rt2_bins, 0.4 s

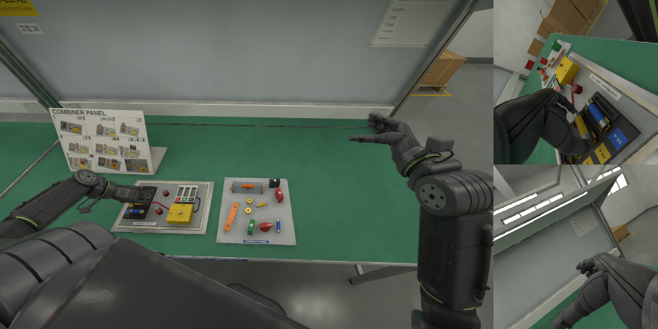R 539 -107 1282, 42 87 -26, 91 -41 9, 81, tips 13 -10 103, 18 89 104, 3 90 105, -11 90 102, -24 88 86. L 276 560 898, 20 14 -97, -32 94 7, 32, tips 13 -8 105, 13 -66 105, 5 -38 53, -9 -35 47, -18 -35 43. Base. Camera 124 30 1548, 59 23 -77, 37 -93 0

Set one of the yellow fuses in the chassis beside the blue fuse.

0 128 128 128 128 128 128 0 128 128 128 128 128 128 128 128 128 128 128 128 128 128 128 128 128 127 117 124 128 157 127 139 129 127 117 129 128 128 128 128 128 128 128 128 128 128 128 128
